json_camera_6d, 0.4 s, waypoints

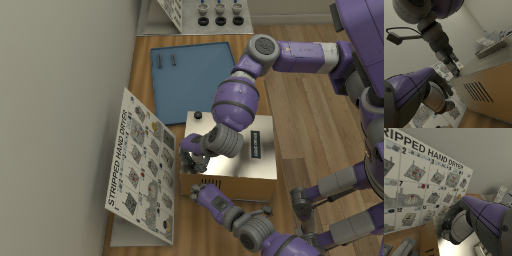R 1 107 1022, 2 63 77, -70 -54 46, 18, tips 15 31 124, 25 63 124, 6 65 125, -10 42 56. L 26 202 989, -40 20 89, 59 80 8, 12, tips 15 -33 125, 23 -60 126, 6 -60 125, -10 -40 66. Base. Camera 1027, -1 -63 -78
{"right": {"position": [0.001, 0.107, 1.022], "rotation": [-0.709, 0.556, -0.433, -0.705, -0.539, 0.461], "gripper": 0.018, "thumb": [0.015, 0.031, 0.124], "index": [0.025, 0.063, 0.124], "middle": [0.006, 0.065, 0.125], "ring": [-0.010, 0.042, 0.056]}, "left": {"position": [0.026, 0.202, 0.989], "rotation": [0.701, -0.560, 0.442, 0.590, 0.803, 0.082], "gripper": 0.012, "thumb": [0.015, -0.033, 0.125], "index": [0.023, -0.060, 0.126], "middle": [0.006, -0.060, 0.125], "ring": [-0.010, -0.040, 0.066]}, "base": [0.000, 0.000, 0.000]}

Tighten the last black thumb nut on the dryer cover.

{"right": {"position": [0.002, 0.106, 1.020], "rotation": [-0.952, 0.249, -0.179, -0.306, -0.730, 0.612], "gripper": 0.003, "thumb": [0.019, 0.063, 0.109], "index": [0.021, 0.048, 0.119], "middle": [0.005, 0.048, 0.118], "ring": [-0.010, 0.043, 0.056]}, "left": {"position": [0.027, 0.202, 0.989], "rotation": [0.699, -0.562, 0.442, 0.591, 0.802, 0.084], "gripper": 0.012, "thumb": [0.015, -0.033, 0.125], "index": [0.023, -0.060, 0.126], "middle": [0.006, -0.061, 0.125], "ring": [-0.010, -0.040, 0.066]}, "base": [0.000, 0.000, 0.001]}
